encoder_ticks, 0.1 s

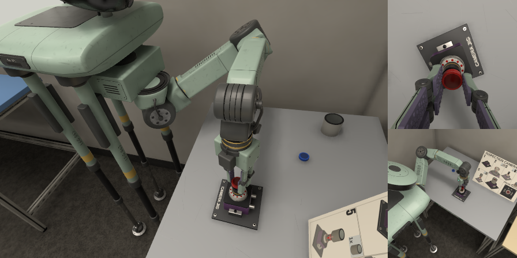R joints -41 115 69 119 58 95 -157, 558 -166 120, 0 0 -100, -96 28 0, 28. Torso joints 616. Base. Camera 661 -483 624, -39 62 -68, 90 42 -14
1581,3357,2834,3399,2709,3126,259,28,616,0,0,2048

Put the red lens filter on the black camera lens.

1581,3354,2840,3405,2714,3120,257,20,616,0,0,2048
